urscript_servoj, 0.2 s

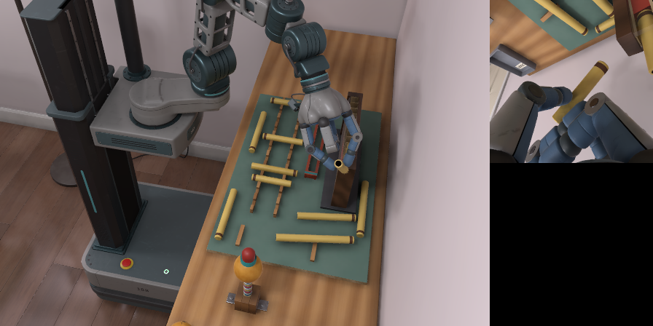R joints -19 54 4 97 11 40 -50, 593 -283 1084, 42 -48 -77, 91 18 38, 12, tips 0 -12 158, -23 0 94, 0 19 158, 17 0 122. Torso joints 534. Base. Camera 552 -1054 1877, -14 67 -73, 98 21 1
servoj([-0.3238, 0.9494, 0.0659, 1.6966, 0.1899, 0.6964, -0.8759])
rq_move(236)
set_thumb([0.000, -0.012, 0.158])
set_index([-0.023, 0.000, 0.094])
set_middle([0.000, 0.019, 0.158])
set_ring([0.017, 0.000, 0.122])
set_torso([0.534])
set_base([0.000, 0.000, 0.0000])

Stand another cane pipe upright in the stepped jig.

servoj([-0.4796, 0.9142, 0.0322, 1.7560, 0.4204, 0.4832, -1.0006])
rq_move(255)
set_thumb([0.000, -0.005, 0.154])
set_index([-0.023, 0.000, 0.098])
set_middle([0.000, 0.008, 0.152])
set_ring([0.024, 0.000, 0.109])
